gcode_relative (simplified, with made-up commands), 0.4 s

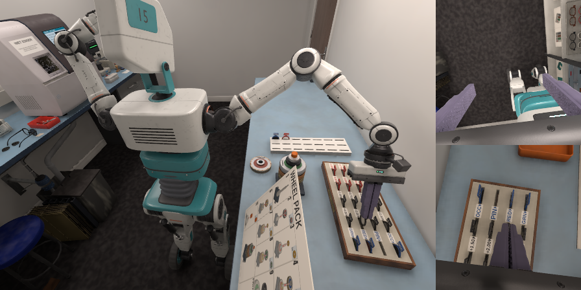R -137 -704 90, -41 0 -91, 0 100 0, 2. L 335 163 433, 0 0 -100, 0 -100 0, 128. Base. Camera -566 -377 700, 75 22 -62, 20 -97 -11

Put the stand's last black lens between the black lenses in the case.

T1 G91 G1 X-0.1 Y-0.1 Z-9.9 A0.0 B0.0 C0.0 S0.0
